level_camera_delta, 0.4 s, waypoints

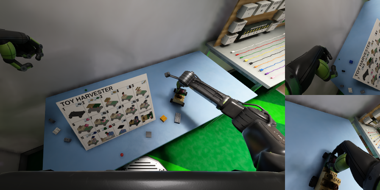R 247 610 496, -2 100 -2, 41 2 91, 16, tips 14 25 124, 15 66 125, 6 45 63, -10 43 56, -22 41 51. L -359 249 307, 1 100 -1, -17 0 -98, 12, tips 17 -28 106, 17 -66 107, 6 -44 74, -10 -40 66, -21 -39 59. Base. Head 0 54. Camera 1418, 0 81 59, 100 0 0

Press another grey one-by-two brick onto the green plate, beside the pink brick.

R500500501500499499485t501516496i502485496m500500500r500500500l500500500 L500500501500500500501t500500500i500500500m500500500r500500500l500500500 B500500500
